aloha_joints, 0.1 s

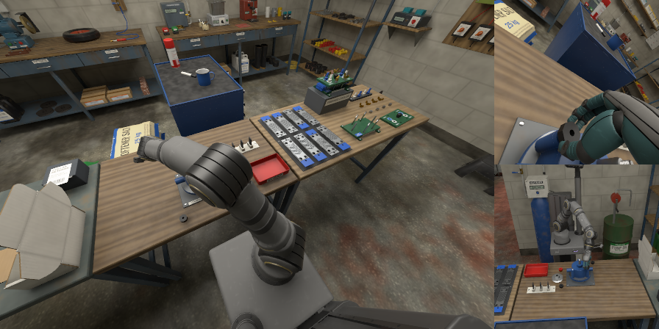R joints -45 26 -17 93 -33 46 78, 527 184 130, -1 1 -100, 88 -48 -1, 23, tips 12 20 104, 20 56 105, 6 56 105. Torso joints 513. Base. Camera 7 125 660, 56 -28 -78, -45 -89 0
[-0.778, 0.455, -0.301, 1.625, -0.568, 0.810, 1.367, 0.29, 0.012, 0.020, 0.104, 0.020, 0.056, 0.105, 0.006, 0.056, 0.105, 0.513, 0.000, 0.000, 0.000]

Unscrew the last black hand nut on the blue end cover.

[-0.496, 0.326, -0.086, 1.790, -0.405, 0.454, 0.658, 0.11, 0.014, 0.034, 0.100, 0.019, 0.050, 0.103, 0.005, 0.048, 0.102, 0.513, 0.000, 0.000, 0.000]
